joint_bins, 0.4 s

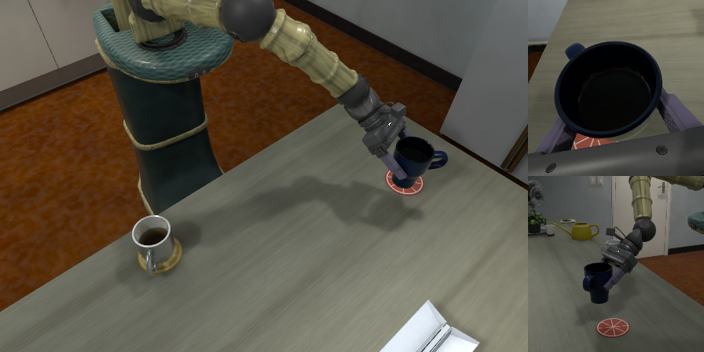R joints -5 70 43 93 35 -42 118, 673 347 133, 73 31 -61, 39 -92 1, 83. Torso joints 711. Camera 1048 -293 846, -55 35 -76, 53 85 0

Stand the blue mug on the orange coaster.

109 145 125 117 121 119 135 167 127
